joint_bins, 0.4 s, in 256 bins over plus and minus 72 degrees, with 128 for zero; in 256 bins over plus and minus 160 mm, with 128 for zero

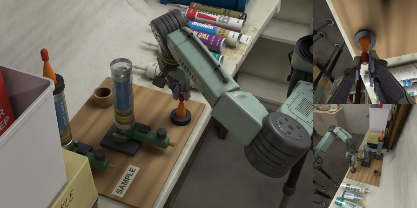R joints -60 105 70 124 -128 -91 66, 542 -81 105, -19 -19 -96, 71 -71 0, 14. Torso joints 618. Base. Camera 700 813 877, -7 -74 -67, -100 9 0

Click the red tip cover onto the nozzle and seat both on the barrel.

128 128 127 128 127 127 128 1 128 128 128 128
